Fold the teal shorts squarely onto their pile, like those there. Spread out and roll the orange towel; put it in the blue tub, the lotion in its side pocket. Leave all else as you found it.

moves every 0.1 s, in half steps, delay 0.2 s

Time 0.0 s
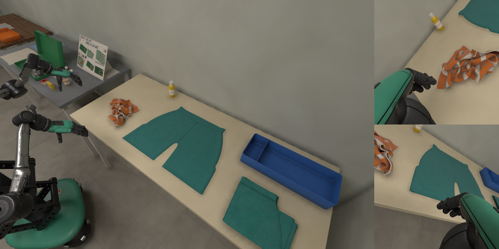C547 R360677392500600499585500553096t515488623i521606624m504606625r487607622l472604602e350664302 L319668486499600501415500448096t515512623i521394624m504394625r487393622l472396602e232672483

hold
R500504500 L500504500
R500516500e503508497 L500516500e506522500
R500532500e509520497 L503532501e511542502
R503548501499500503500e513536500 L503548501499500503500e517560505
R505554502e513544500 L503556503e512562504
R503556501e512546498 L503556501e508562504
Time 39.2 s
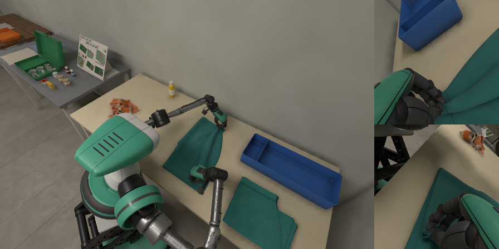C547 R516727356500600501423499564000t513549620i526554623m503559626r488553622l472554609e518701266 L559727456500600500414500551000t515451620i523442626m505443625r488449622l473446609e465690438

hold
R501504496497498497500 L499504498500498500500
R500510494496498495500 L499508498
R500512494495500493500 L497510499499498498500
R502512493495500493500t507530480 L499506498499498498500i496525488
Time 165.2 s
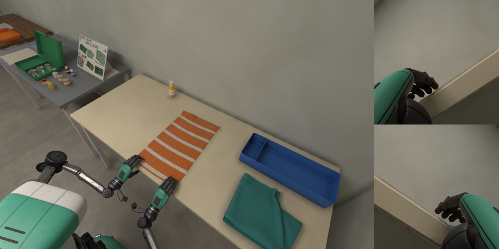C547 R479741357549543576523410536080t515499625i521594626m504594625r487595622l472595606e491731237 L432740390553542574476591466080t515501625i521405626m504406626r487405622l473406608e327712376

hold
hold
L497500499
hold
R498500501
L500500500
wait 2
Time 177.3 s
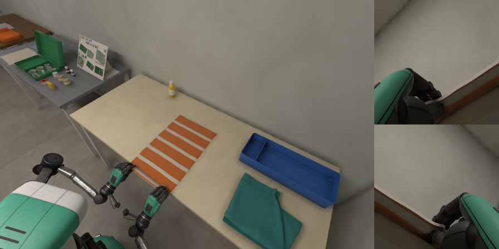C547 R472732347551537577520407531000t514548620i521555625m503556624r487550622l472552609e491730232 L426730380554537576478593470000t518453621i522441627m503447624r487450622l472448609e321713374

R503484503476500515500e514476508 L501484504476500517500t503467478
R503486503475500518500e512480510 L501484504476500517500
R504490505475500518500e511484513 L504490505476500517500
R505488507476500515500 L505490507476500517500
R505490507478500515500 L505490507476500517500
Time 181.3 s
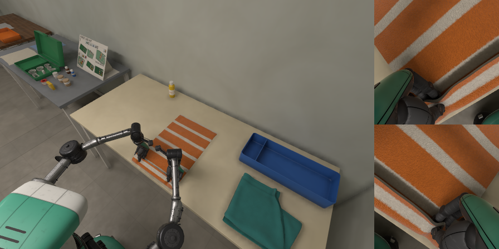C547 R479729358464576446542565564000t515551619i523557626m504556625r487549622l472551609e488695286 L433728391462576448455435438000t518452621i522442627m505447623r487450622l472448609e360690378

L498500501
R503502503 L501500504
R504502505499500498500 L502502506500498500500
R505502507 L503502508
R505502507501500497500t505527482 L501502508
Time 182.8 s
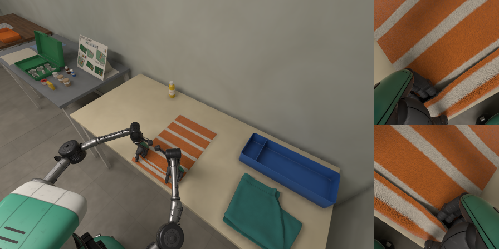C547 R480729359466578448544562565018t515529624i521562625m504563625r488563622l472565609e488695285 L433727392464578449455437436018t514470625i521438625m504437626r487437622l472435609e360690378

R501496504503500497500t500498500i500503500m500503500r500503500l500503500 L503496503503500497500t501502500i500497500m500497500r500497500l500497500
R508496510505500496500t500498500r500502500l500502500 L506496511505500496500t500501500i500499500m500499500r500499500l500499500
R509496514505500496500 L509498514t500502500i500498500m500498500r500498500l500498500
R510498516506500498500i500501500m500501500l500501500 L511498513505500496500t500501500i500499500
R510498516506500498500 L511498513505500496500t500501500i500499500
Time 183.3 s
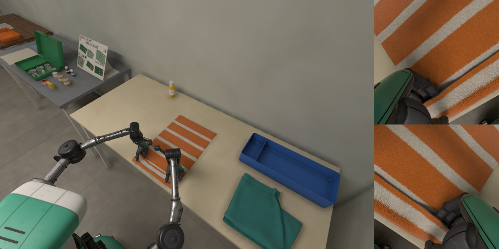C547 R481728361468581451545559567024t515527624i521566625m504566625r488567622l473569609e488694286 L435727393466580451454440435023t515472625i521434626m504434626r487434622l472432609e360690378

R511496513505500496500t500499500i500501500m500501500r500501500l500501500 L509496514505500496500t500501500i500499500r500499500
R509496514505500496500 L509498514505500496500
R509498514505500496500i500501500m500501500l500501500 L509498514506500498500t500501500i500499500m500499500l500499500
R509498514505500496500 L509498514506500498500
R511498513505500496500 L511496513505500496500
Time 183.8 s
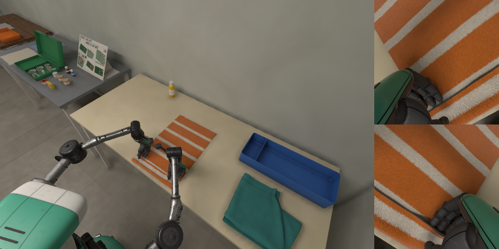C547 R484728365470584454547555569026t515526624i521567625m504567625r488568622l473570609e487693287 L437726397468583455452445432026t515473625i521433626m504433626r487432622l472431609e362689377

R507498508 L507498508
hold
hold
hold
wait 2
R497498499
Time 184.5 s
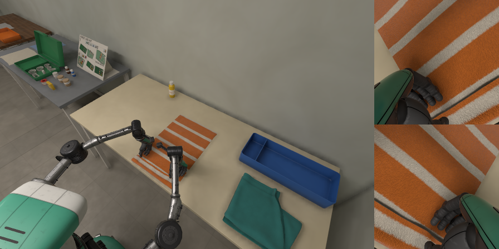C547 R485728367471585456547553571026t515526624i521568625m504568625r488568622l472570609e486693288 L439726399469585457451447431027t515474625i521433626m504432626r487432622l472430609e363689377

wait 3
R498486494509500495500t500497500i500502500m500502500r500502500l500502500 L497486497511500494500t500503500i500498500m500498500r500498500l500498500
R494474489519500489500t500496500i500503500m500503500r500503500l500503500 L495474491519500487500t500502500
R491466486524500485500t500496500i500504500m500504500r500504500l500504500 L491464486522502484500t500504500i500496500m500496500r500496500l500496500
R491468486522500485500t500497500 L493466486522502484500t500501500i500498500m500499500r500498500l500498500e452486509
R493468488522500485500t500497500i500503500m500503500r500503500l500504500 L493468488522500484500t500504500i500496500m500496500r500496500l500496500
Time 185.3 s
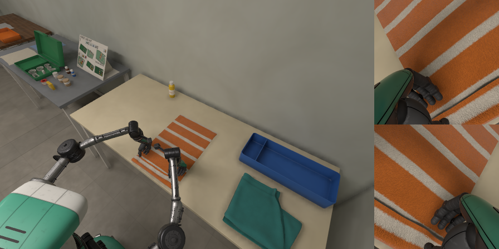C547 R484724365477591465551541576033t515523624i521571625m504571625r488571622l472573609e491693282 L438722398475591466447458426031t515476625i521430626m504430626r487430622l472428609e356688378

R493472488523500487500t500497500i500503500r500503500 L492472490522500484500t500502500i500499500m500499500r500499500l500499500
R490482484524500485500t500496500i500503500m500503500r500503500l500503500 L489482487524500483500t500505500i500496500m500496500r500496500l500496500
R487496481525500482500l500502500e523506451 L487494481525500482500t500502500i500499500m500499500r500499500l500499500
R486504480525500482500t500497500i500503500m500503500r500503500l500503500 L485504478525500482500t500504500i500496500m500496500r500496500l501496500
R485506478526500484500m500503500 L485504478525500480500t501501500i500499500m500499500r500499500l501499500
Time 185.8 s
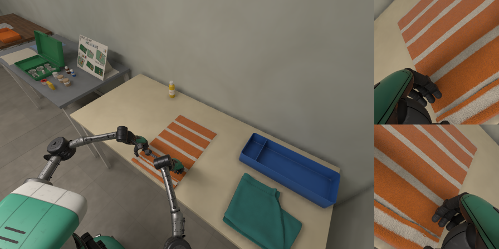C547 R483719363491599486555516582042t515518624i521575625m504575625r488576622l472578609e497694271 L436717396490599487443484420040t514481625i521426626m504426626r487425622l472423609e344687380

R485506478526500484500t500497500i500503500m500504500r500504500l500503500 L484506478525500480500t501504500i500496500m500496500r500496500l500496500
R485504478525500482500 L484504478525500482500t500501500i500499500m500499500r500499500l500499500
R486504480525500482500t500496500i500503500m500503500r500503500l500503500 L484504478524500483500t500505500i500495500m500495500r500495500l500495500
R484506480525500482500 L485506478524502483500t500502500i500498500m500499500r500498500l500498500
R484508480527500482500t501496500i500504500m500503500r500503500l500503500 L485508478525502482500t500505500i500495500m500496500r500495500l500496500
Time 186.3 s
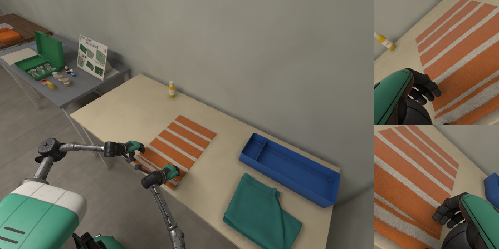C547 R480720358507599510555488583050t514514624i521579625m504580625r488580622l472582609e501698259 L433718391507599510443512419048t515484625i521422626m504422626r487421622l473419610e333690380

R485508478527500482500t501498500m500502500 L486506480525500480500t500502500i500499500m500499500r500499500l500499500
R485506478526500484500t500497500i500504500m500503500r500503500l500503500 L484506480525500480500t500504500i500496500m500495500r500496500l500496500
R486508480526500484500i500502500 L484508480525500482500t500502500i500498500m500498500r500498500l500498500e472510493
R488514485525500482500t500497500i500503500m500503500r500503500l501501500 L488516483525500482500t500504500i500496500m500496500r500496500l500497500
R492520490525500482500l500502500 L491520488525500482500
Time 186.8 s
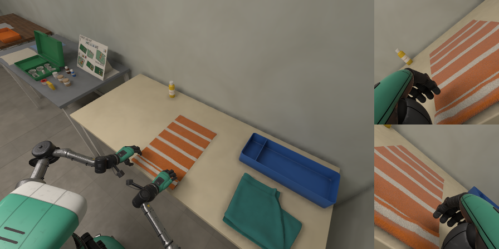C547 R476721353522592534551460576059t515510624i521584625m504584625r487584622l472587609e502703249 L430720387523592533447540425058t515490625i521417626m504417626r487416622l472413610e324694378

R495524493525500482500t500497500i500503500m500503500r500503500l501501500 L494526489525500482500t500504500i500497500m500496500r500496500l500497499
R495526493527500482500l500502500e498522477 L495524491525500482500i500497500
R495524493527500482500t500497500i500503500m500503500r500503500l500503499 L495524491525500480500t500503500i500497500m500497500r500497499l500497499
R495524493525500482500i500501500 L493524492527500480500t500503500i500497500m500497500r500497499l500497499
R495524493525500482500t500497500i500503500m500503500r500503500l500503499 L493524492527500482500t500503500i500497500e496526495
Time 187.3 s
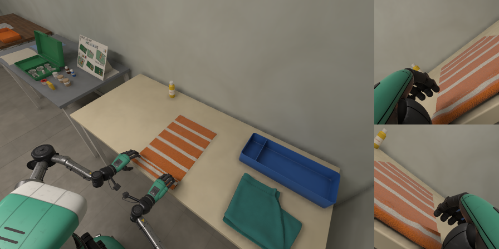C547 R475727352536576554542436564066t515506624i521588625m504588625r487588622l472590609e501709243 L429725385537577552455564437067t515494625i521412626m504412626r487411622l472409609e320701377

R495524493527500482500i500502500l499504499 L494526489527500482500t500504500i500497500m500497500r500497500l500497499e501524496
R497524492527500482500t500496500i500503500m500503500r500503500l499505498 L495526491525500482500
R496524495525500482500 L495526493525500482500
R500526500522500485500t500498500l500502499 L497524499520500484500
R505524509517500489500 L504522505517500488500
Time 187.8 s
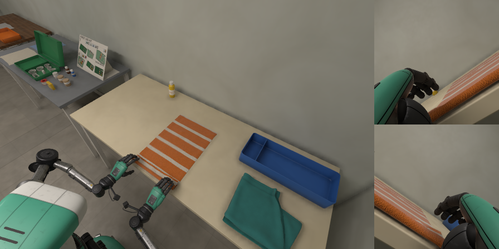C547 R474732351546556569530417547075t515502624i521591625m504592625r487592622l473591608e499716239 L428731383548556568468583455076t515499625i521408626m504408626r487408621l472405607e320708375

R509522512514500491500 L507522508514500491500
R509520512514500491500 L507522508514500491500
R509520512514500491500 L505522509514500491500
R508522510512500491500 L505520507512500491500
R505518507509500495500 L504518505507500495500
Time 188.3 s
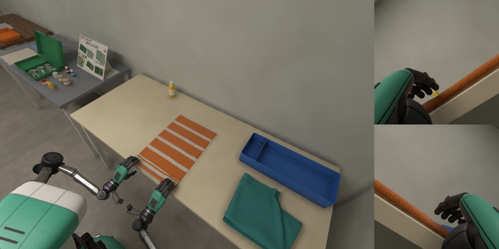C547 R476737354550541576523409534076t515501624i521592625m504592625r487592622l473591609e496721241 L429736385553541575476591467076t515499625i521408626m504408626r487408621l472405607e323714374

R501512502 L503514501
R500508500 L500510500
R500510500 L497510499
R501510502 L500510500e505498502
R500510500 L500510500
